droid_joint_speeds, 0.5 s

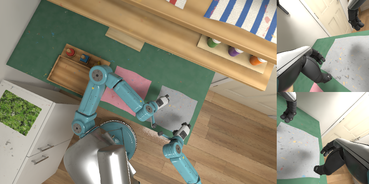R joints 111 34 -72 121 63 -102 81, 535 -112 957, 5 0 -100, 100 -4 5, 47, tips 15 16 124, 21 78 125, 4 78 125. L joints 133 31 -97 117 73 -82 86, 541 76 958, 5 0 -100, -100 4 -5, 47, tips 15 -16 124, 22 -78 125, 4 -77 125. Torso joints 143. Base. Camera 408 125 1932, 7 8 -99, 79 -61 0

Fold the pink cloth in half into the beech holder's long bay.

[0.00, 0.01, 0.00, 0.00, 0.00, 0.01, 0.00, 0.51, 0.000, 0.000, 0.000, 0.000, 0.000, 0.000, 0.000, 0.000, 0.000, 0.00, -0.01, 0.00, -0.01, 0.00, 0.00, 0.00, 0.51, 0.000, 0.000, 0.000, 0.000, 0.000, 0.000, 0.000, 0.000, 0.000, 0.000, -0.048, 0.023, 0.419]
